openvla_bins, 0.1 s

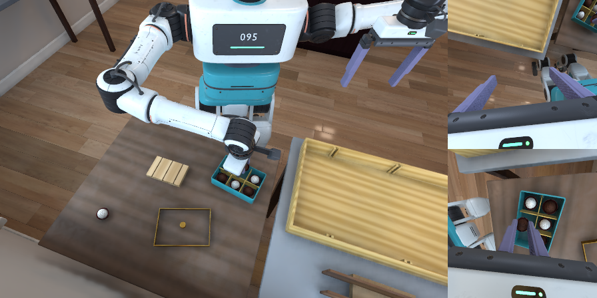R 64 53 758, 11 33 94, -47 85 -24, 25. L 403 -189 645, -2 55 84, -100 2 -4, 128. Base. Camera 735, 2 -55 -84

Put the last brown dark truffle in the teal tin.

128 131 132 128 128 129 45 128 128 128 128 128 128 255 128 128 128
